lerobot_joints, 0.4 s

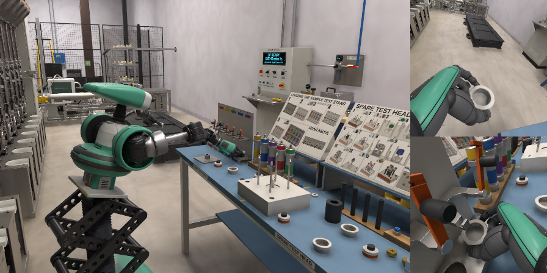R joints 116 8 -117 58 -127 85 -10, 781 -153 846, 76 -6 -65, -9 -100 0, 32, tips 16 13 125, 15 77 125, 6 45 63, -10 43 56, -22 42 50. L joints 40 72 -4 132 33 -97 126, 554 384 966, 73 -12 -68, -16 -99 1, 35, tips 15 -12 124, 15 -79 125, 6 -45 62, -10 -43 56, -22 -42 51. Torso joints 119. Base. Camera -494 -1411 1407, 61 75 -25, 78 -63 0
{"right_j1.pos": 115.8, "right_j2.pos": 8.3, "right_j3.pos": -117.4, "right_j4.pos": 58.1, "right_j5.pos": -127.2, "right_j6.pos": 84.6, "right_j7.pos": -10.2, "right_grip.pos": 34, "right_thumb_x.pos": 15.6, "right_thumb_y.pos": 13.5, "right_thumb_z.pos": 124.5, "right_index_x.pos": 15.4, "right_index_y.pos": 77.1, "right_index_z.pos": 125.1, "right_middle_x.pos": 6.3, "right_middle_y.pos": 44.7, "right_middle_z.pos": 63.0, "right_ring_x.pos": -10.0, "right_ring_y.pos": 43.2, "right_ring_z.pos": 55.8, "right_little_x.pos": -22.0, "right_little_y.pos": 42.1, "right_little_z.pos": 50.4, "left_j1.pos": 40.4, "left_j2.pos": 72.4, "left_j3.pos": -4.3, "left_j4.pos": 131.6, "left_j5.pos": 33.5, "left_j6.pos": -97.3, "left_j7.pos": 125.9, "left_grip.pos": 36, "left_thumb_x.pos": 14.9, "left_thumb_y.pos": -12.1, "left_thumb_z.pos": 124.3, "left_index_x.pos": 14.8, "left_index_y.pos": -78.5, "left_index_z.pos": 125.2, "left_middle_x.pos": 6.1, "left_middle_y.pos": -44.8, "left_middle_z.pos": 62.4, "left_ring_x.pos": -10.1, "left_ring_y.pos": -43.2, "left_ring_z.pos": 55.8, "left_little_x.pos": -21.8, "left_little_y.pos": -41.6, "left_little_z.pos": 51.2, "t1.pos": 119.2, "forward.pos": 0.0, "left.pos": 0.0, "turn_left.pos": 0.0}

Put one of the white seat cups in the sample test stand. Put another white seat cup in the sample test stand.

{"right_j1.pos": 115.0, "right_j2.pos": 7.8, "right_j3.pos": -116.9, "right_j4.pos": 55.7, "right_j5.pos": -125.9, "right_j6.pos": 83.9, "right_j7.pos": -13.0, "right_grip.pos": 18, "right_thumb_x.pos": 16.5, "right_thumb_y.pos": 31.3, "right_thumb_z.pos": 122.5, "right_index_x.pos": 16.3, "right_index_y.pos": 61.3, "right_index_z.pos": 122.2, "right_middle_x.pos": 6.3, "right_middle_y.pos": 44.8, "right_middle_z.pos": 63.0, "right_ring_x.pos": -10.2, "right_ring_y.pos": 43.4, "right_ring_z.pos": 55.7, "right_little_x.pos": -21.7, "right_little_y.pos": 42.1, "right_little_z.pos": 50.3, "left_j1.pos": 40.9, "left_j2.pos": 72.3, "left_j3.pos": -4.7, "left_j4.pos": 131.5, "left_j5.pos": 33.4, "left_j6.pos": -97.4, "left_j7.pos": 125.8, "left_grip.pos": 20, "left_thumb_x.pos": 16.2, "left_thumb_y.pos": -29.2, "left_thumb_z.pos": 122.3, "left_index_x.pos": 16.5, "left_index_y.pos": -61.9, "left_index_z.pos": 122.5, "left_middle_x.pos": 6.1, "left_middle_y.pos": -44.9, "left_middle_z.pos": 62.3, "left_ring_x.pos": -10.3, "left_ring_y.pos": -43.5, "left_ring_z.pos": 55.5, "left_little_x.pos": -21.4, "left_little_y.pos": -41.6, "left_little_z.pos": 51.2, "t1.pos": 119.1, "forward.pos": -0.1, "left.pos": 0.1, "turn_left.pos": 0.0}
